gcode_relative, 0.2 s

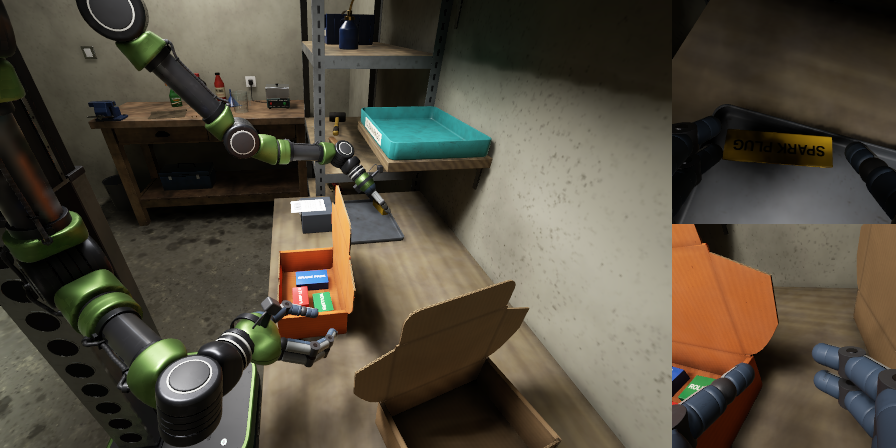R 476 -285 141, 87 37 -34, 38 -92 -3, 44, tips 0 -31 145, 12 30 147, -12 30 147. L 757 332 38, 59 13 -80, 21 -98 0, 94, tips 0 56 145, 12 -55 147, -12 -55 147. Base. Camera 453 -649 599, 12 83 -55, 99 -13 1

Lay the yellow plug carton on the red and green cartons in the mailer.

T1 G91 G1 X0.0 Y0.0 Z0.0 A0.0 B0.0 C0.0 S44.0
T2 G91 G1 X0.1 Y0.2 Z-3.1 A-0.3 B0.4 C0.1 S96.1
